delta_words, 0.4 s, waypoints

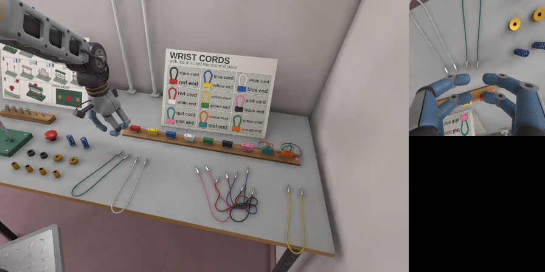R -281 509 579, 3 100 5, -86 0 50, 19, tips 18 -18 131, 18 17 130, -18 17 130, -18 -17 130. Camera 622, 2 67 74, 100 -3 0

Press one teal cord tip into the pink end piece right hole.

R left 17 down 77 near 18 tipaway 1 cw 2 close 1t500500500i500501500m500500500r500500500
